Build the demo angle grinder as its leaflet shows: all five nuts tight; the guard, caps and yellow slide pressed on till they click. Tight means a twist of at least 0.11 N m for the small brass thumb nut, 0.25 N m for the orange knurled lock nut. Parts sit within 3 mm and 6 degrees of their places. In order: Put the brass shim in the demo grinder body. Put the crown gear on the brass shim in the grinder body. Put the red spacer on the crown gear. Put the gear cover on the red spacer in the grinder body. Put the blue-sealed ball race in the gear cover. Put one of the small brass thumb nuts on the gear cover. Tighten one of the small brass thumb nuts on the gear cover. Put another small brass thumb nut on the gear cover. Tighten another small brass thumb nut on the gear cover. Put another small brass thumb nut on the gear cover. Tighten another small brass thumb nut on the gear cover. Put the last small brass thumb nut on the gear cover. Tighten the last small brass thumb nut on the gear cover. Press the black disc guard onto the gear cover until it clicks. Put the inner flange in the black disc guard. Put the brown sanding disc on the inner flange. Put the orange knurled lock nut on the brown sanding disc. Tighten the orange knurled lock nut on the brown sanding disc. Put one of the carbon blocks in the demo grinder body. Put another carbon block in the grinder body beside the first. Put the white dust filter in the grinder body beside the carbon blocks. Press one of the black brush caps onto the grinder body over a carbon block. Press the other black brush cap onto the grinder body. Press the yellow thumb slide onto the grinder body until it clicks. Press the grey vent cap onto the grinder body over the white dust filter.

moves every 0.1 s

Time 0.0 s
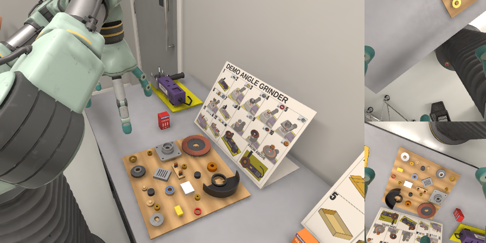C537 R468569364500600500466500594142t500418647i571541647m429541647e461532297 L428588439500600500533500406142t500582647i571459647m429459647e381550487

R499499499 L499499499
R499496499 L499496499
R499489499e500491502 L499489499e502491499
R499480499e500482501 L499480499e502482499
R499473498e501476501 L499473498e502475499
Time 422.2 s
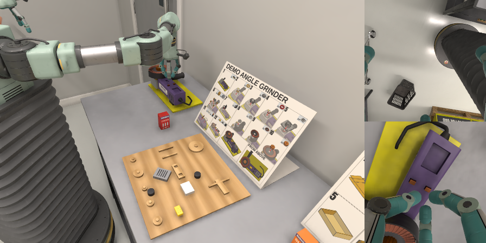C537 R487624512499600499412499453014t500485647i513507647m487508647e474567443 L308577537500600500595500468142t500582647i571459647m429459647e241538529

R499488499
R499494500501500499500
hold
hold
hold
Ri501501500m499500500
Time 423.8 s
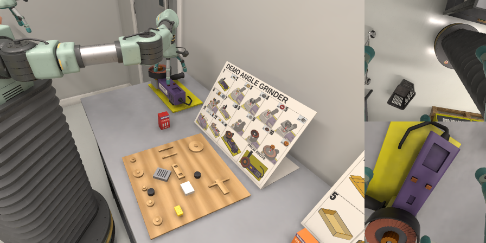C537 R487622512500600500412500453142t500417646i571541647m430541647e474565442 L308577537500600500595500468142t500582647i571459647m429459647e241538529

R500496487500496500500t500515501i490494500m510494500
R502493474500492500500t500513500
R505493457500487500500t500509499i492495499m509495499
R506496446500484500500t500505499i492495499m508495499
R507500439500483500500t500505500i491495500m509495500
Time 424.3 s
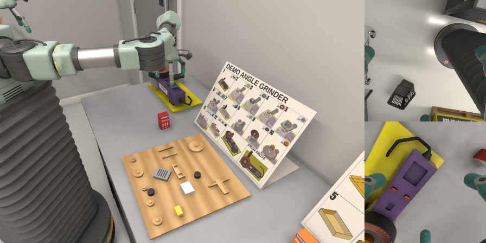C537 R489620496500600501422501438114t500434646i556532647m444532647e477565428 L308577537500600500595500468142t500582647i571459647m429459647e241538529

R507502438499482500500t500505500i490495500m510494500
R507504438499482500500t500506500i490494500m510494500
R507504438499481500500t500508500i490495500m510494500
R507505438500482500500t500508500i490494500m510494500
R507505438500482500500t500508500i490494496m510494496
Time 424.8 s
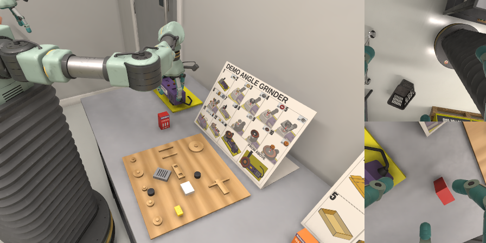C537 R493623467501600500443501418084t500445646i541524647m459524647e475566401 L308577537500600500595500468142t500582647i571459647m429459647e241538529

R506506438500482501500t500508500i490494492m510494492
R506507439499482501500t500508500i489494488m511494487
R506508439499482500500t500511497i490494490m509495490
R507508439500481500500t500512492i496498494m504498494e480501455
R507508439500481500500t500512489i497498497m503498498e478501457
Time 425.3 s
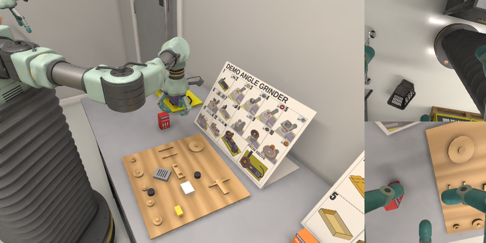C537 R497627438500600500471500404052t500461641i527516634m473516633e467566377 L308577537500600500595500468142t500582647i571459647m429459647e241538529

R507509439500482500500t500511491i501500500m500500499e477501460
R507510439500482500500t500506499i496498498m504498498e476499464
R507512439500482500500t500497503i499500500m501500500e476498467
R506513440500481500500t500499499e476498470
R506513440500481499500t500502495i501500500e476496473
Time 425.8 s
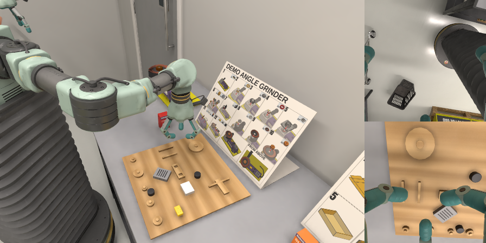C537 R501633410500600501500501400046t500467636i526515633m475515633e455566359 L308577537500600500595500468142t500582647i571459647m429459647e242538529

R506515440500482499500t500502497i498499499m502498499e478499476
R507516440499482500500t500503498i495497497m505497497e480500480
R507518442499482500500t500499500i499500500m500499500
R506521445500482500500t500501499i502501501m498501501
R505523453500484499500t500501499
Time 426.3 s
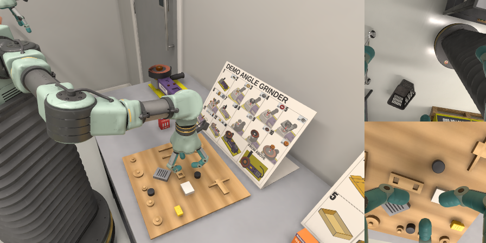C537 R505643383500600500529500404042t500469633i524514632m475514632e446566350 L308577537500600500595500468142t500582647i571459647m429459647e242538530

R503523462500486499500
R502521475500489499500e496511497
R501518486500492500500e499510500
R500510494e501508501
R499503498
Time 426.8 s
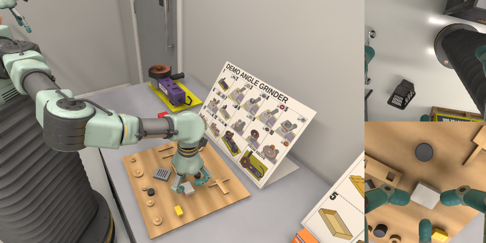C537 R506651374500600500542500409043t500470633i526515633m475515632e444570348 L308577537500600500595500468142t500582647i571459647m429459647e242538529

hold
hold
hold
R499503499
R499507500
R500509500
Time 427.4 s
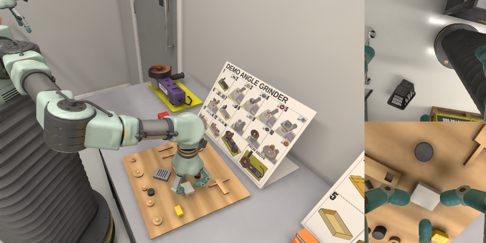C537 R506653374500600500542500409043t500470633i526515633m475515632e444571348 L308577537500600500595500468142t500582647i571459647m429459647e242539529

R499508500
R499507499
R498505499
hold
hold
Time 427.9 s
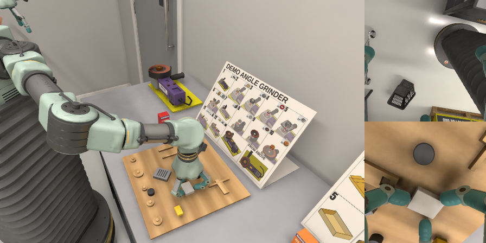C537 R506656374500600500542500409043t500470633i526515633m475515632e445572349 L308577537500600500595500468142t500582647i571459647m429459647e242539529

hold
Rt500506500i496497500m504498500
hold
Rt500506500i496497500m504498500
Ri496498500m504498500
Rt500498500i499500500m501499500
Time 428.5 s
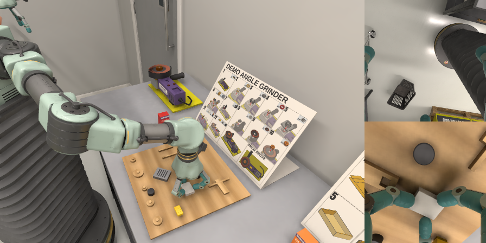C537 R506656374500600500542500409034t500476633i522512633m478513633e445572349 L308577537500600500595500468142t500582647i571459647m429459647e242539529

Rt500500499i496498498m504498498
Rt500501498i495498497m505497497
Rm505498497
hold
hold
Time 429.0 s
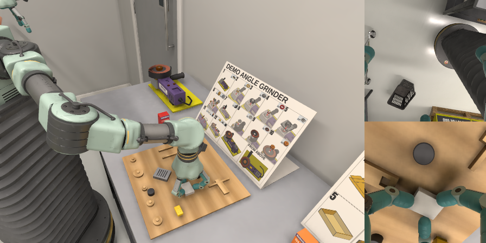C537 R506656374500600500542500409034t500475632i522512633m478512633e445572349 L308577537500600500595500468142t500582647i571459647m429459647e242539529

R499497500
R499494500
R499490500
R499487500
R499486499
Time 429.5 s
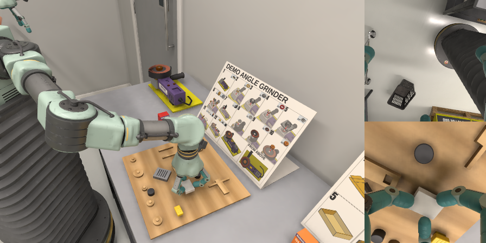C537 R506654374500600500542500409034t500475632i522512633m478512633e445571348 L308577537500600500595500468142t500582647i571459647m429459647e242539529

R499484499
R499486500
hold
hold
hold
R498490507e500499500
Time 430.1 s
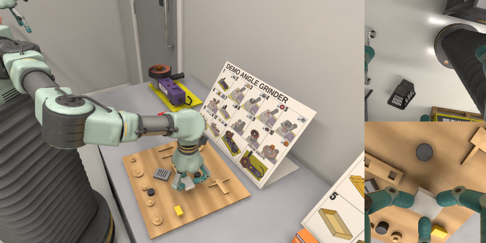C537 R506649374500600500542500409034t500475632i522512633m478512633e444568348 L308577537500600500595500468142t500582647i571459647m429459647e242539529

R497482518e503495502
R496477534500499500500e508493506
R495478547
R495482555500499500500
R494485558500499500500
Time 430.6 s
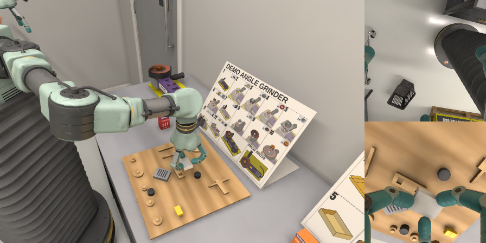C537 R505641391500600500543500410034t500476632i522512633m478512633e448565352 L308577537500600500595500468142t500582647i571459647m429459647e242538530

R494487559500499500500e523501523
R494488559500499500500
R494489559500499500500t500501500
R494490559
R494491560501499500500e526504536
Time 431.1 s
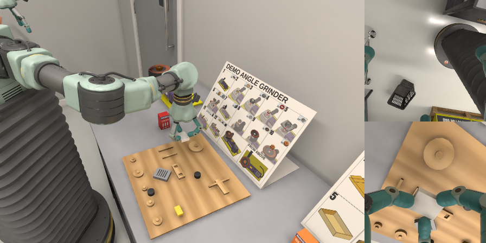C537 R502636419500600499544499410034t500476632i522512633m478511632e460564364 L308577537500600500595500468142t500582647i571459647m429459647e242538530

R494491560501498500500e525506538
R494492560
R494492560
R494494559500499500500
R494494559
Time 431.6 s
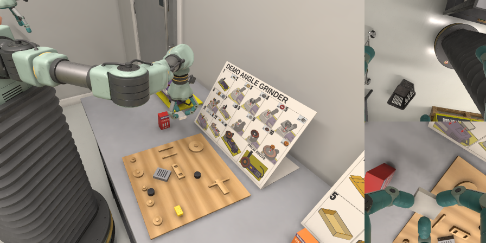C537 R500633447500600500546500411034t500476632i522512633m478511632e470566384 L308577537500600500595500468142t500582647i571459647m429459647e242538529

R494495559m505499498
R494495560501499499500
R493496560
R494496560500498500500
R494497559
